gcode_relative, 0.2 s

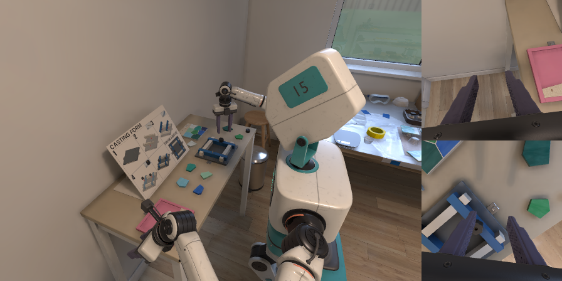R 450 -515 87, 0 0 -100, -83 -55 0, 56. L 514 315 158, 64 -9 -77, -14 -99 0, 50. Base. Camera 178 659 844, 24 -79 -57, -96 -29 0

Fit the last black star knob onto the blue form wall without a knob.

T1 G91 G1 X-1.9 Y-13.5 Z0.1 A0.2 B0.1 C19.2 S56.0
